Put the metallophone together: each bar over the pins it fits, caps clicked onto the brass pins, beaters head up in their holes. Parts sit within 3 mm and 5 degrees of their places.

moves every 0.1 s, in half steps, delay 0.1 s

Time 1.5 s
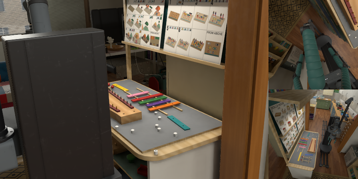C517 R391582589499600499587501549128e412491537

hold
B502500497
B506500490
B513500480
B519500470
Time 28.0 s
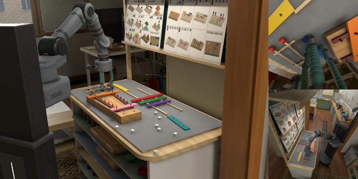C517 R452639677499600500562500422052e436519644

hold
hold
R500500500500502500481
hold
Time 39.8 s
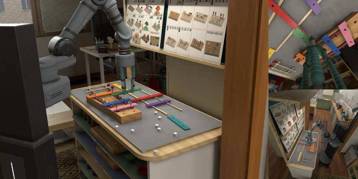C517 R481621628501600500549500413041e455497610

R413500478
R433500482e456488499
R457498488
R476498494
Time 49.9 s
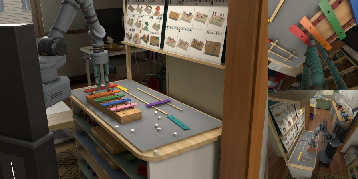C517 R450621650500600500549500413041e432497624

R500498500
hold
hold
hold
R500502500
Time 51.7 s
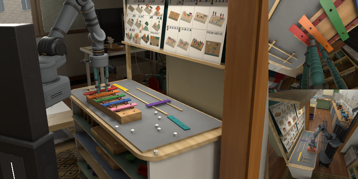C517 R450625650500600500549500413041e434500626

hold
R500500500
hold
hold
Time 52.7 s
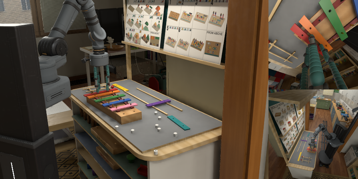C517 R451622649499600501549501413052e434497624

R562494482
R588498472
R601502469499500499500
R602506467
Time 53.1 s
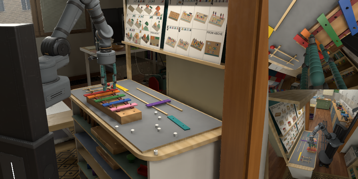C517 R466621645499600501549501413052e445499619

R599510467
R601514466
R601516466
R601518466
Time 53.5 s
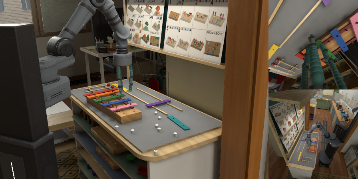C517 R488623637499600500549501413052e462504614

R598524468
R598526468
R598528468
R595526468
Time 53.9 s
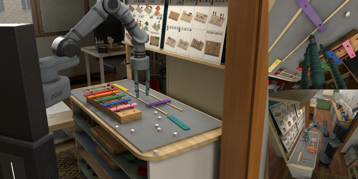C517 R508628631499600500549500413052e474511611

R584520473
R566512481
R543506488
R522504494
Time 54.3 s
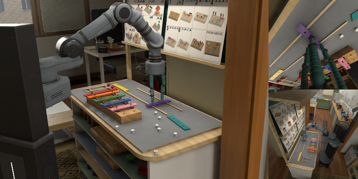C517 R527632625499600500549501413052e487521605

R509502498
R503500500
hold
hold
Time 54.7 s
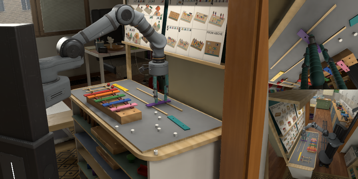C517 R529633625500600500549501413052e488522605

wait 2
R501504501
R501508501
R500510500
R500512500
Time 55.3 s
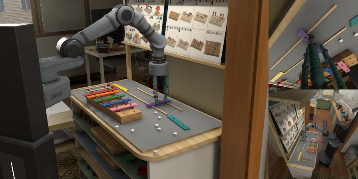C517 R529634625500600500549500413052e488523605

R499512499
R500510500
R500510500
hold
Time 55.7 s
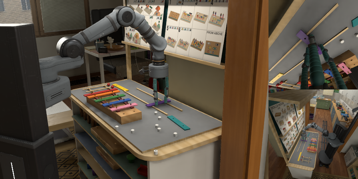C517 R529636625500600500549501413052e489524605

R500504500
hold
R500500500
hold
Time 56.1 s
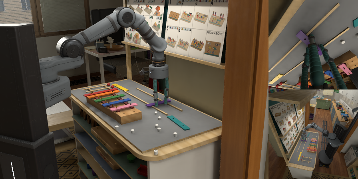C517 R529637625500600501549501413052e489525605

R500500500500500500481
hold
hold
hold
hold
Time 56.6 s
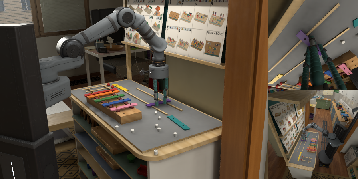C517 R529637625500600501549501413042e489525605

hold
hold
hold
hold
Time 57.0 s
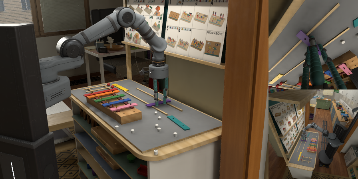C517 R529637625500600501549501413041e489525605

R500500500500500500490
hold
hold
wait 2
R499488499
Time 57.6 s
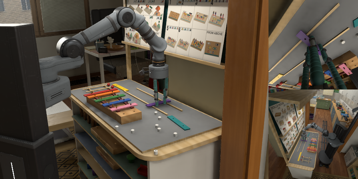C517 R529637625500600501549501413041e489525605

R497476497
R488470492
R474470486
R449466476
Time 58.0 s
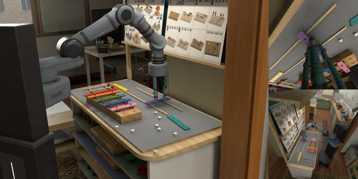C517 R528633624500600501549501413041e487521604

R428460462
R416462454
R411468451
R410478454
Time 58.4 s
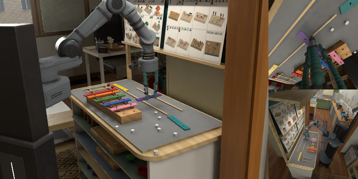C517 R511624615501600501549501413040e474504599

R409484453
R408492451
R411498451
R424500461
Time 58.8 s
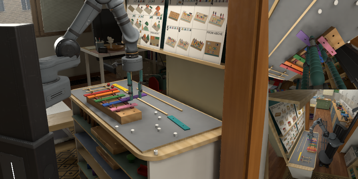C517 R491621604501600501549500413040e463495594

R442500469e469488490
R463500480e478496496
R479500489e487498498
R490500495e496502501
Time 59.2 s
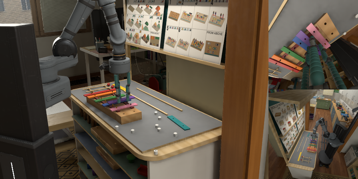C517 R480621598500600501549501413040e458493592

R499500499e499502501
Re499502501
hold
hold
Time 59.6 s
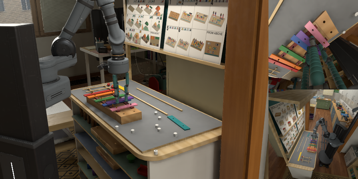C517 R480621598500600500549500413040e457493592

hold
R501504499
R501506499
R500508500501500499500
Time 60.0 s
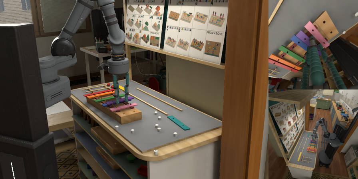C517 R480622598500600500549500413040e458494592

R500510500e501508501
R500510500e500510503
R500508500e500510503
R500508500e503506503
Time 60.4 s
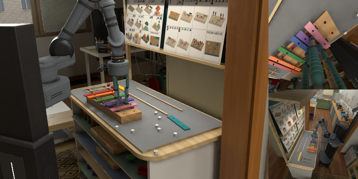C517 R480624598500600501549501413040e459496593

R500508500e503508503
R500506500e497506503
hold
hold
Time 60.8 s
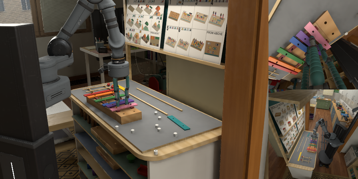C517 R480626598500600501549501413040e459497593

hold
R500500500500500500512
hold
hold
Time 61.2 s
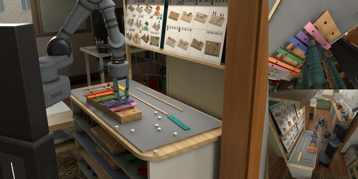C517 R480626598501600501549500413043e459497593

hold
hold
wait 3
R500488500500498500500
R501478499500494500500
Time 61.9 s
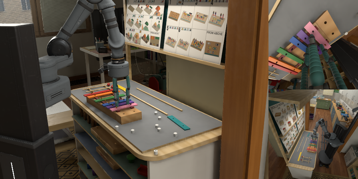C517 R480626598501600501549500413053e459497593

R506478495500486500500
R515486492500478503500
R528492486499472501500
R538498479500468500500
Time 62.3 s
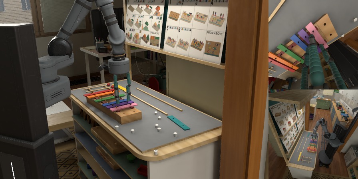C517 R482621596500600501560501420053e458494591

R544502474500464500500
R550504472500464500500
R554508470500466500500
R557512470500466500500
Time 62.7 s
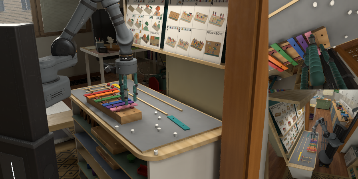C517 R492622591500600501579501439053e466496586

R558512469500464500500
R563512468500464500500
R563514468499466499500
R564516469500466497500
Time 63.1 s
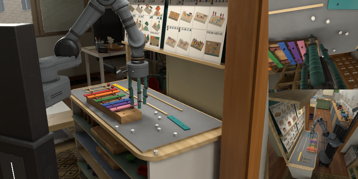C517 R506624584499600500593501463053e477501581

R564516469501466499500
R564516469500466500500
R567516470499466499500
R568516471500466497500
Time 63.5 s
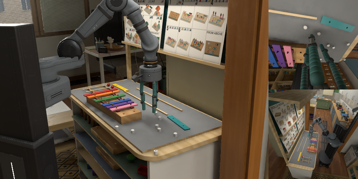C517 R520628577499600500599501489053e487508575

R567516472501466499500
R565516471501464499500
R567516472500464497500
R566514475499466499500
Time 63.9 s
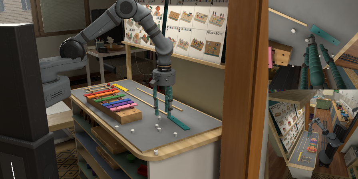C517 R535632571499600500599501516053e497515570

R556512479499472499500
R545510484500478497500
R530506489500486497500
R517504495501492499500
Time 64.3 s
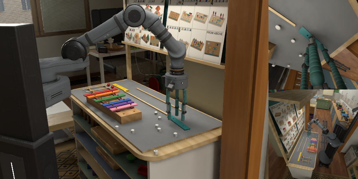C517 R545634567499600499594501534053e502521567

R507502499
hold
hold
hold
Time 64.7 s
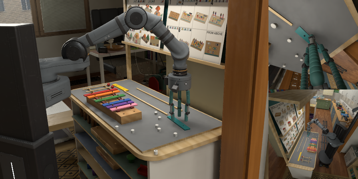C517 R548635566499600500593501538053e503523566

hold
R501500501
R503502503499502499500
R503504503
R501508501
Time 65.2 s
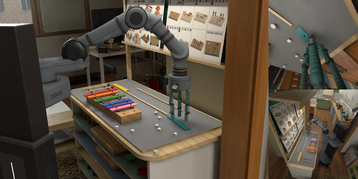C517 R548635567500600500593500537053e503523566

R500510500
R500510500
R500510500
R500510500
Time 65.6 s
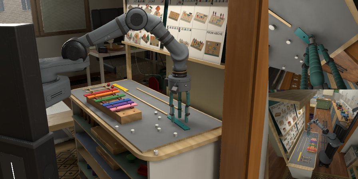C517 R548637567500600499593500537053e504524566

R500510500
R500508500
R500506500
hold
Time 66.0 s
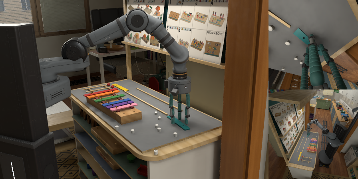C517 R548639567500600499593500537053e504525566

hold
hold
R500500500500500500481
hold
hold
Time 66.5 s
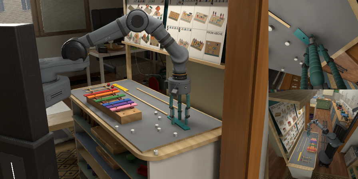C517 R548639567500600499593500537047e504526566

hold
hold
hold
hold
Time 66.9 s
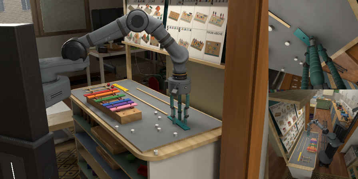C517 R548639567500600499593500537041e504526566

R500500500500500500490
hold
hold
hold
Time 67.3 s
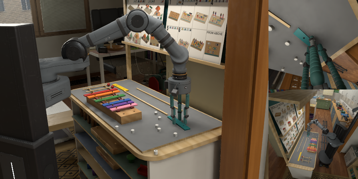C517 R548639567500600499593500537041e504526566

hold
R500488500500502500500
R499478501500506500500
R493476504500514500500
R484480509500522500500
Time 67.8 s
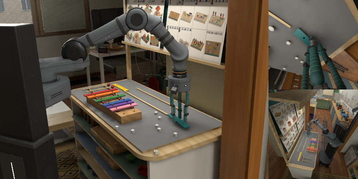C517 R548636567500600499594500533041e503524566

R474480518500528500500
R460478525499532501500
R450478531499534501500
R444480534501536501500
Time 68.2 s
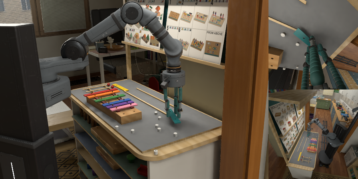C517 R539631572500600499600500508041e497516571

R440482538501536501500
R435482542499534501500
R432484545499534501500
R428484546500534503500
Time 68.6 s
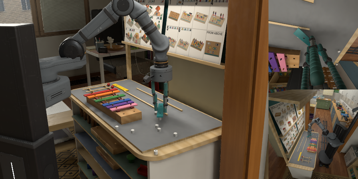C517 R527627580501600499599499484041e490510577

R427484547500534503500
R427484547500534500500
R425484548500536500500
R424486550500536503500
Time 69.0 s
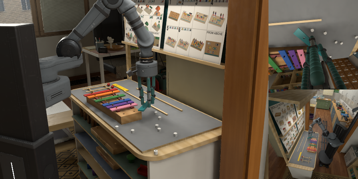C517 R509624591501600499589499455041e475501587

R421488550500534503500
R421490550500534503500
R421492550501536501500
R421492550500536500500
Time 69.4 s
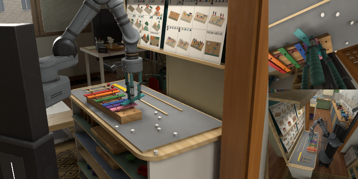C517 R491621602500600500574500433041e462497595

R421496547499534501500
R422498545500532503500
R433502539501528501500
R446504530501524501500
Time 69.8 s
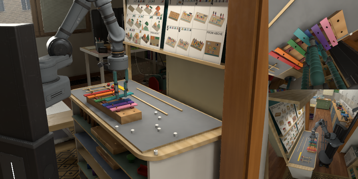C517 R475621612499600499555500417041e451494602

R466502519501516501500
R482500510500508500500
R493500504
hold
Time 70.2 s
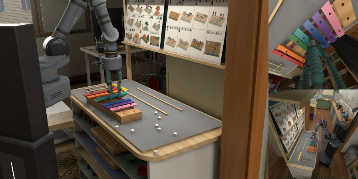C517 R470621615499600499548500413041e447494604

hold
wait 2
R500502500
R500506500
R500508500
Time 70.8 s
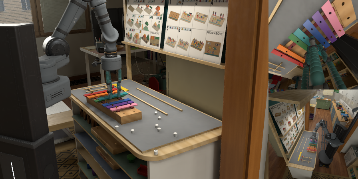C517 R470622615499600499549500413041e447494604

R500508500501500501500
R500510500
R500510500
R500508500
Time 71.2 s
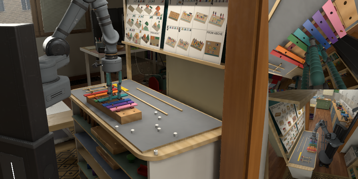C517 R470624615499600500549501413041e449496605

R499508499
R500508500
R500504500
hold
